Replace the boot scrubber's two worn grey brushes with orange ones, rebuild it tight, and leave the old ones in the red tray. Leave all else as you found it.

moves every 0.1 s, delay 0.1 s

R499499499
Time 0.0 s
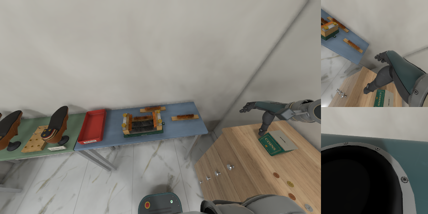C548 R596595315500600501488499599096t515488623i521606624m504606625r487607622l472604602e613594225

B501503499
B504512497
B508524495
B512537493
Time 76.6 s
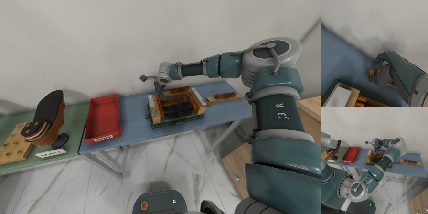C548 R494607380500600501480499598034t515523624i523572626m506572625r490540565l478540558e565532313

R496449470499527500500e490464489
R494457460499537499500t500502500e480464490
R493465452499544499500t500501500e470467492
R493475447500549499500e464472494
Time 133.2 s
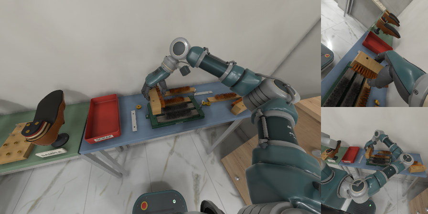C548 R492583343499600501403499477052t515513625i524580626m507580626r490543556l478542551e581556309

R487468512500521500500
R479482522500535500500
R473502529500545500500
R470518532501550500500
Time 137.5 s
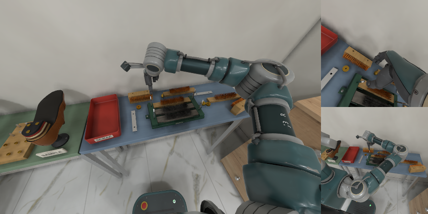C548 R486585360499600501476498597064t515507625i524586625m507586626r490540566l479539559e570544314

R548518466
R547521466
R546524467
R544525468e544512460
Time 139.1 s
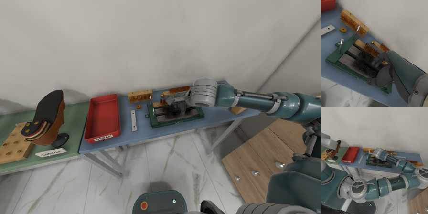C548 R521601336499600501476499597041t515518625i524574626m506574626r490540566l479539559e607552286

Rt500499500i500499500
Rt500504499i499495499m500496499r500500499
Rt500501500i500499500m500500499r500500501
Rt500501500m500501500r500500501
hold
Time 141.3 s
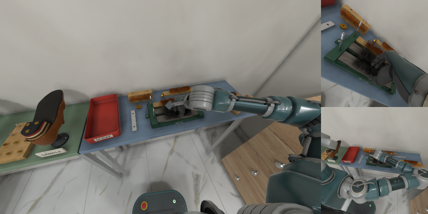C548 R521607337499600501476499597027t515526624i524568626m506568626r490540567l479539559e607555286

Rt501512496i499495498m500496497
R499499500r500500497l501500497
R499497500t501513497i499492499m500493499r500500497
R499486500r500500497l501501498
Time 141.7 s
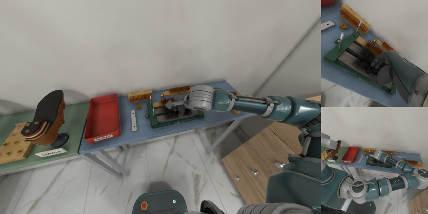C548 R521608337499600501476499597024t515529623i523568625m506568624r490540564l479539557e607555287

R499474500i499491498r500500497l500500498
R499465499t501515496i499491498m499492498r500500497l500500498
R499462499l500500498
R499460499r500501497l500501498
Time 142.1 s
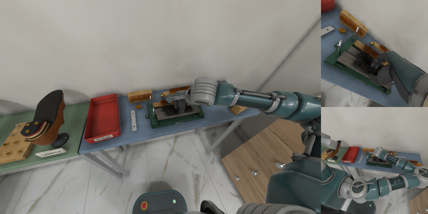C548 R521599337499600501476499597023t515528624i523566625m507567625r490540560l479540554e607552286

R498460500e498483501
R495462500500498499500e496481503
R489466500500495499500m500493497r499501499l500501499e495486506
R472474500500486500500e486490515
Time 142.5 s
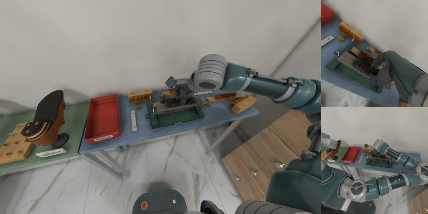C548 R521583337499600501475499597023t515528624i523566625m506566625r490541557l479541552e606546287

R454481501500477500500e476492525
R441490502500471500500r500501499e469495531
R436497501500469500500e465498532
R435503501500468500500e461502532
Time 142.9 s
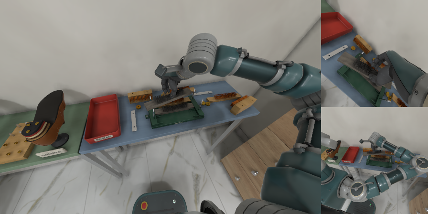C548 R504575338500600500449500586023t515528624i523566625m506566625r490542557l478541552e596542297

R436506501500468500500e458506531
R437510501500468501500e455511529
R437512501500468501500e451514527
R437515501500468501500e448515524
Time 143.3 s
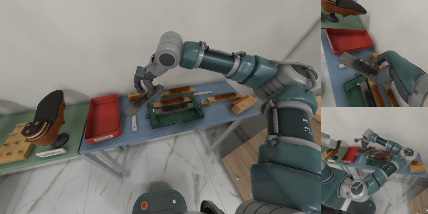C548 R478577338501600500416501554023t515528624i523566625m506566625r490542556l478542551e578543310

R437518501501469501500
R439521501501469501500
R440523501501470500500
R443525501500471500500
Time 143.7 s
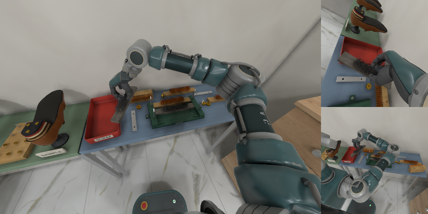C548 R453584339500600500401500512023t515528624i523566625m506566625r490542556l478542551e555550319

R447526501500473500500
R459523500501479501500
R473516500501486501500
R488508500
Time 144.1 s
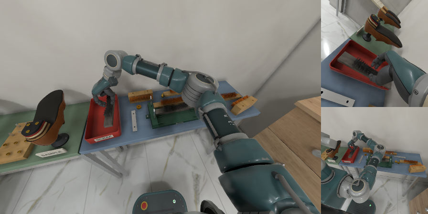C548 R432595339501600500403501474023t515528624i523566625m506566625r490542556l478542551e529558319

hold
R500500499501500500500
R501499499
R500501499
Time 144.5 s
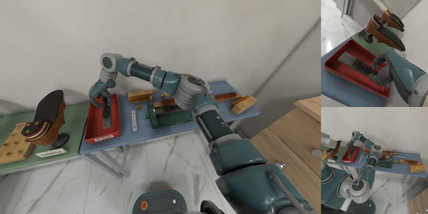C548 R428597340500600500405500469023t515528624i523566625m506566625r490542556l478542551e524560318

R500509500e500501500
R500519500500500499500t500516496i500492498r500501499
R501526500
R500529498
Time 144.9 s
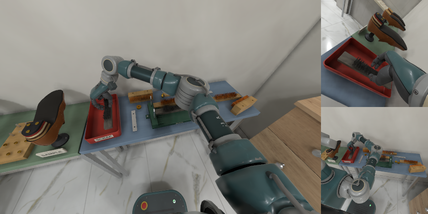C548 R428601340501600501405501469023t515528624i524566625m506566625r490542556l478542551e525561318

R500523498
R500515498
R500506499500500500500
R500502499
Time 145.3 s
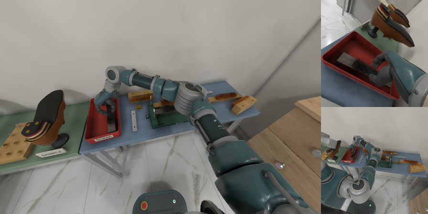C548 R428610340501600501405501469023t514528624i524566625m506567625r490543556l478542551e525566318

hold
hold
Rt501512497i499494499m500494498
Rt500504499i500498499m500498499
Rt500499500i500501500m500501500
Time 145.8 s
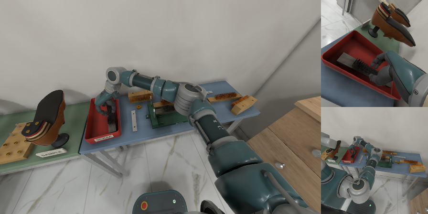C548 R428611340501600500405501469023t514528624i524566626m507567625r490543556l478542551e525567318

Rt500499500i500501500m500501500
Rt500499500i500502500m500502500
Rt500498500i500503500m500502500
Rt500494500i500505500m500505500r500499501l500499501
Rt501495500m500503500r500499502l500499504
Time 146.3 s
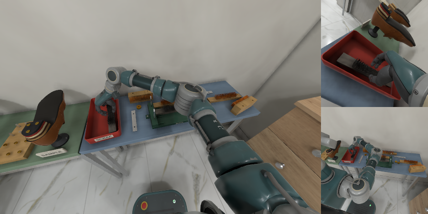C548 R428611340501600500405501469028t514526624i524569625m507570625r490543556l478542551e524567318

Rr500498506l500499503
Ri499501500r500499504l501499506
Rl501499504
Rr500498503l501499504
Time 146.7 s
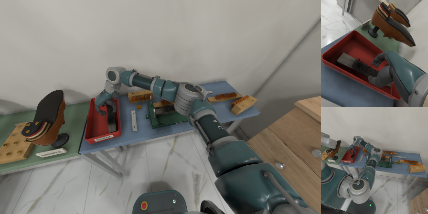C548 R428611340501600500405501469037t515521624i524573626m507573625r490541561l478540555e524567318

Rr500498503
Rr500499503
R500498499
R500490499r500501501
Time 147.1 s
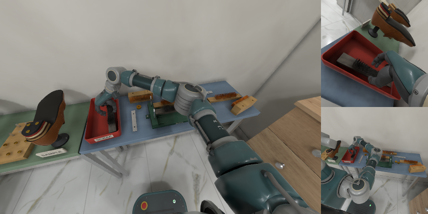C548 R428611340501600500405501469037t515521624i523573626m507573625r490539564l479539559e524567318

R500481499r500501501
R502475499500501500500r500501501
R508473500500504500500
R526471502500513500500r500500501e533482506
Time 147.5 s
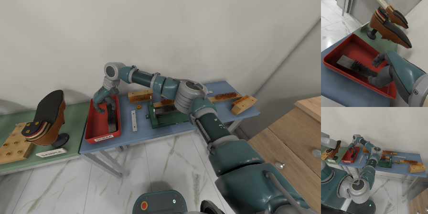C548 R429605340501600500405501469037t515521624i523573626m507573625r490540565l479539559e525564318

R544471503500523500500e558480505
R558473504500530500500e569479501
R562477504500532500500e571481494
R563481504500533500500e568481488
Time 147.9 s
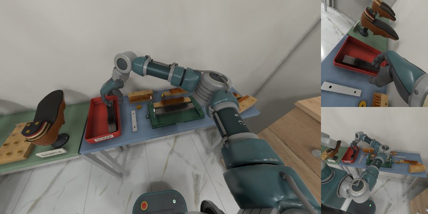C548 R444593341501600500400501497037t515521624i523573626m507573625r490540566l479539559e545556320

R564485504500534500500e565481482
R564488504500535500500
R565492504500535500500
R565495504500535500500
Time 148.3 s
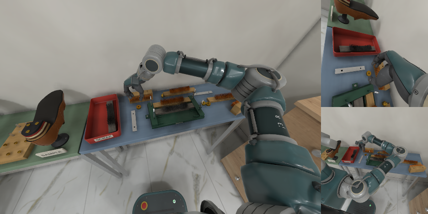C548 R471586344500600501410500544037t515521624i523573626m507573625r490540566l479539559e573548313

R565500505499535500500
R564506505499535499500
R562514505499534499500e535504472
R555526504500530499500e530509474
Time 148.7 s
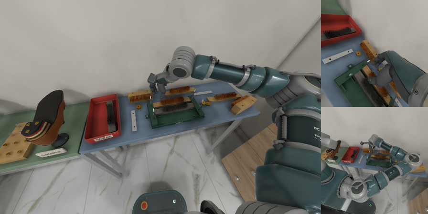C548 R499586347499600500443499582037t515521624i523573626m507573625r490540566l479539559e592547302

R546537503500524499500e523512478
R527538501500515499500
R511532500500507500500
R501524499
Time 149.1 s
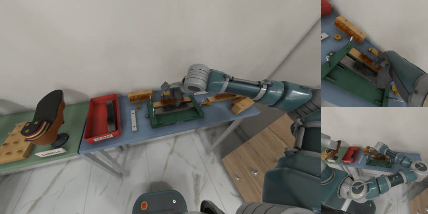C548 R518598349499600500474499597037t515521624i523573626m507573625r490540566l479539559e601551293

R499518499
R499510499
hold
hold
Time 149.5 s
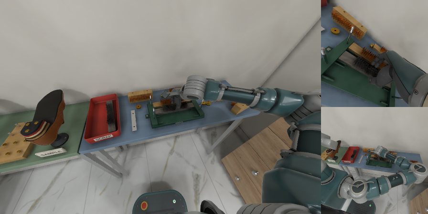C548 R518607349499600500476500597037t515521624i523573626m507573625r490540566l479539559e602554293

Rt500503500i500497500m500497500
R499499501t500508500i500491500m500492500
Rt500503500i500496500m500497500
R499500501t501503499i500499499m499499499r500500499l500500499
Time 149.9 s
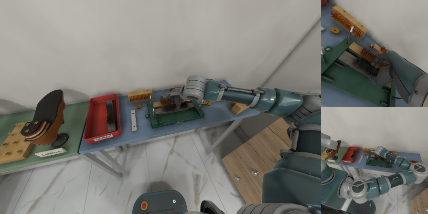C548 R518607349499600500476499597028t515526624i524569626m507569626r490540566l479539559e602555293

R499500500t501507498i499498498m499498498r500500497l500500498
R499500500t501513496i499495498m499495497l501500497
Rr500500497
R499497500t501513497i500493499m500493499r500500497l501501497
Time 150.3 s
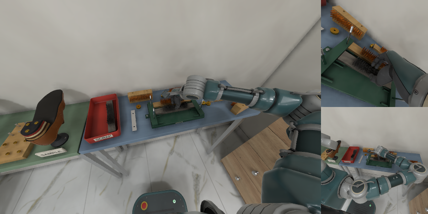C548 R518607350499600500476499597024t515529623i523568624m506568624r490540563l479539557e602555293

R499486500t501512497r500500497
R499472500m500493498r500500497l500500498
R499462499t501513496i499492498m500492497r500500497l500500498
R499459498l500500498e500481499
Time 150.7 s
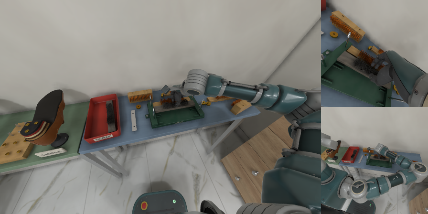C548 R518600350499600500476499597023t515529623i524567625m506567625r491540560l479540554e601553293

R499458499
R497459499t501514497r499501498l500501498
R492466499500497499500
R484473498500493499500
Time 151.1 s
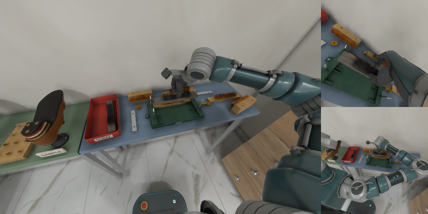C548 R518584350499600500476499597023t515529624i524567625m506567625r490540557l479540552e601546293

R465482495500484500500t501514496r500502499l500501499
R447488493500476500500
R436495491500471500500e467496527
R432498491500469500500e463499528
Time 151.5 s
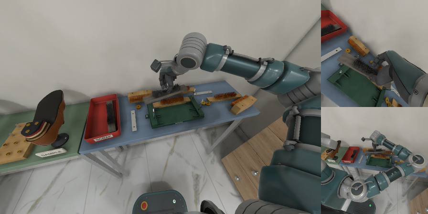C548 R502577348500600500451500587023t515529624i524567625m506567625r490542556l478542551e593543300

R432501490500469500500e460502527
R433505490500469501500e455505526
R433508490500469501500
R433509491501469501500
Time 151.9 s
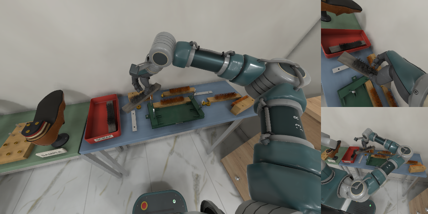C548 R474578344500600500418500558023t515529624i524567625m506567625r490542556l478542551e576543311

R433512491501469501500
R434514491501470500500
R435517491500470500500e437516510
R436520491500470501500e434519505
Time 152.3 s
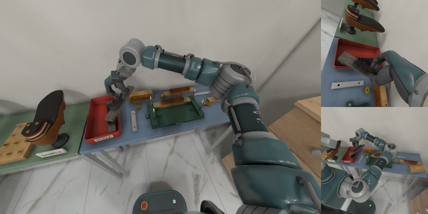C548 R447584340501600501401501517023t515529624i524567625m506567625r490542556l478542551e553549319

R438523492501471501500e432520499
R442525491501473501500e433515493
R455522493501479500500e444507490
R471516496501486500500e460500491
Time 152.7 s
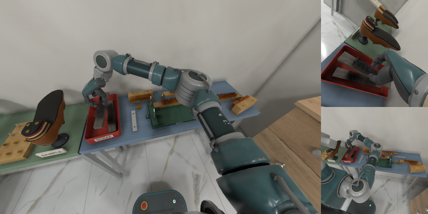C548 R422593337500600500403500477023t515529624i524567625m506567625r490542556l478542551e525555319

R487508498e480498495
Re495500498
R501499499500500501500
hold
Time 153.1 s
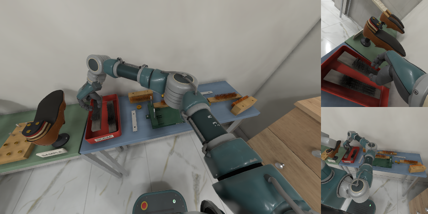C548 R417597336500600501405500469023t515529624i524567625m506567625r490542556l478542551e514556316

hold
hold
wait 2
R501498499
hold
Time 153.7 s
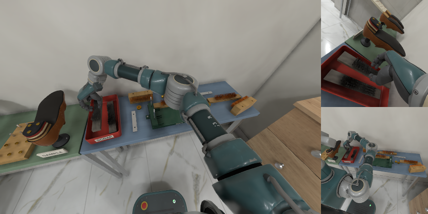C548 R417598336499600501405500469023t515529624i524567625m506567625r490542556l478542551e515556316

hold
hold
R500509498501500498500
R499520497501500497500
R499528497501500497500
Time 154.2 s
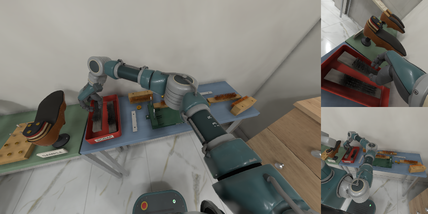C548 R417600336501600501405502469023t515529624i524567625m506567625r490542556l478542551e515557316

R500529498e497512499
R501524499
R501515500
R500506499t502515496r500501500
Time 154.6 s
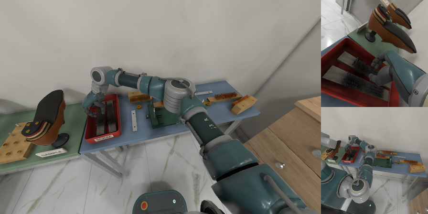C548 R417610336503600502405503469023t515529624i524567625m506567625r490542556l478542551e514560316

hold
hold
hold
R501500499t501508498i500496499m500496499
Rt499500500i500499500m500499500
